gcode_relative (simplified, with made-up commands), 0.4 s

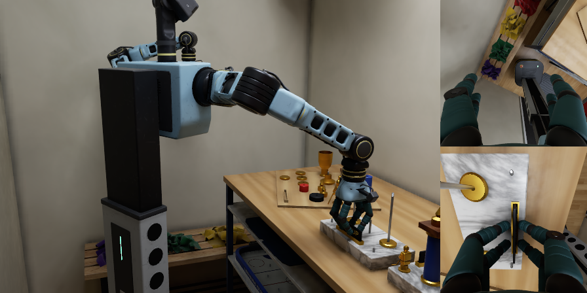R 151 -618 65, 2 0 -100, -88 48 -2, 12, tips 18 -13 131, 19 15 131, -19 14 131, -19 -13 131. L 368 240 343, 0 0 -100, 0 -100 0, 112, tips 19 66 131, 19 -66 131, -19 -66 131, -19 66 131. Base. Camera -836 -1069 534, 71 67 -23, 68 -73 -1

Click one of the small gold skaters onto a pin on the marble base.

T1 G91 G1 X0.4 Y0.2 Z10.3 A0.0 B0.0 C0.0 S16.8
T1 M100 (thumb) 0.0 1.0 -0.1
T1 M100 (index) 0.0 -2.7 -0.1
T1 M100 (middle) 0.0 -1.5 0.0
T1 M100 (ring) 0.0 1.4 0.0
